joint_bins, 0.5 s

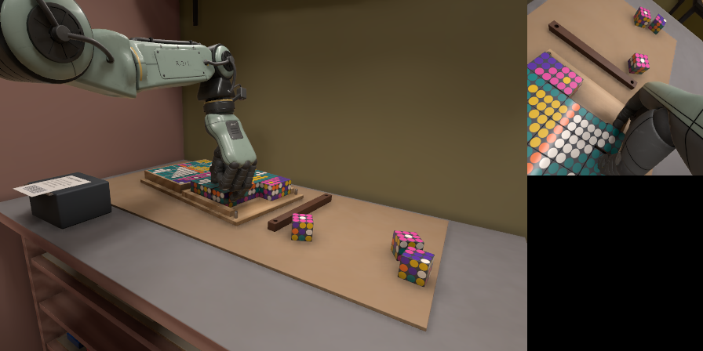R joints 12 16 79 -13 -98 103, 570 -128 66, 18 36 -91, -41 -82 -41, 29, tips 20 22 149, 20 90 150, 8 52 89, -13 48 80. Torso joints 820. Base. Camera -70 -377 296, 93 23 -28, 25 -97 4

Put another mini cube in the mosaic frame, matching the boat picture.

126 129 128 126 127 130 66 128 128 128 128 128 128 128 128 128 128 128 128 128 128 128 128
